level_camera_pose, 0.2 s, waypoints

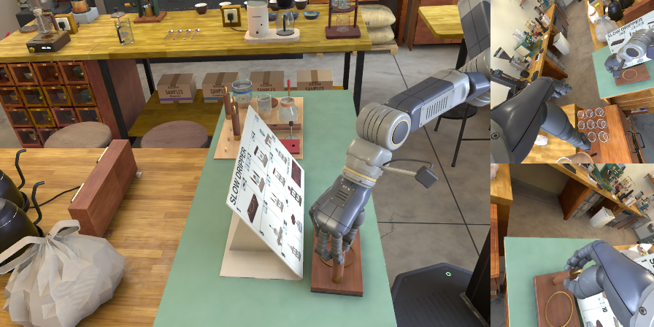R 123 586 505, -1 100 0, -74 -1 -67, 11, tips 14 32 124, 25 57 125, 5 59 124, -10 43 56, -22 42 51. L 383 264 394, 0 100 0, 97 0 24, 96, tips 15 12 123, 21 -106 124, 4 -106 125, -13 -107 122, -28 -104 102. Base. Camera 1613, -5 60 80, 100 8 0
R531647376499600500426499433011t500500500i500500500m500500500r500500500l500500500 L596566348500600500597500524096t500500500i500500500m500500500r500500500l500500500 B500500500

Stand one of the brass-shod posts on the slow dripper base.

R531647376500600500426500433000t500499500i500501500m500501500
